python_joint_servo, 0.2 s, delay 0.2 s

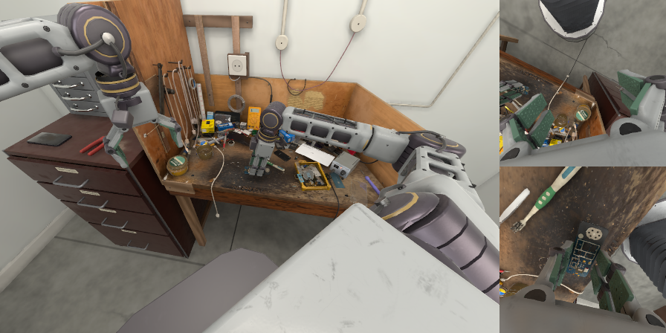R joints 25 76 -29 115 81 -81 -23, 499 -373 830, 12 17 -98, -81 58 0, 43. L joints 108 16 -88 90 -73 97 -105, 505 -54 1061, 0 0 -100, 0 100 0, 112. Torso joints 254. Camera 92 -50 1343, 58 -41 -70, -58 -81 0
right.servo_j([0.435, 1.319, -0.504, 2.012, 1.422, -1.416, -0.403])
right.gripper.move(0.043)
left.servo_j([1.885, 0.279, -1.536, 1.569, -1.269, 1.689, -1.828])
left.gripper.move(0.112)
torso.move(0.254)

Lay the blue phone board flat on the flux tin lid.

right.servo_j([0.450, 1.306, -0.503, 2.012, 1.419, -1.436, -0.397])
right.gripper.move(0.035)
